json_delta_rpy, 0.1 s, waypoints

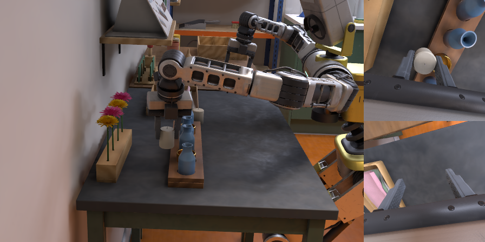R 352 -325 912, 17 2 -98, -98 -11 -17, 80. L 520 427 900, 8 -25 -96, -96 -29 0, 39. Base. Camera 346 1585 1352, 11 -94 -33, -99 -13 3

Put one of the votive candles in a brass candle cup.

{"right": {"position": {"x": 0.2, "y": 0.0, "z": 0.0}, "rotation": {"roll": 0.3, "pitch": -0.3, "yaw": 0.0}}, "left": {"position": {"x": -20.5, "y": 0.8, "z": -2.0}, "rotation": {"roll": 0.6, "pitch": 0.1, "yaw": -0.6}, "grip": 0.30}}
